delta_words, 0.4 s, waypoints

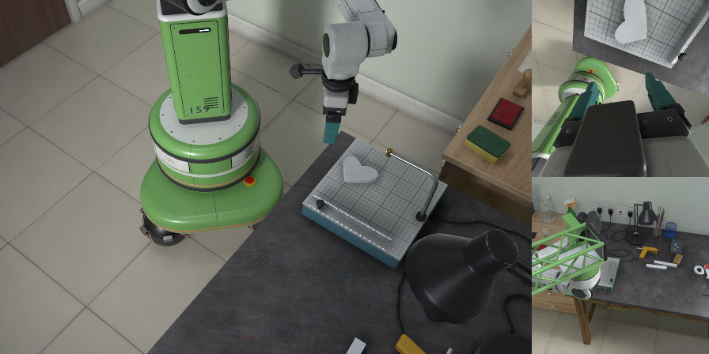R 158 854 811, 0 100 1, -10 1 -99, 85. Camera 1029, 1 79 61, 100 -1 0

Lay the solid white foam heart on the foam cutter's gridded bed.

done
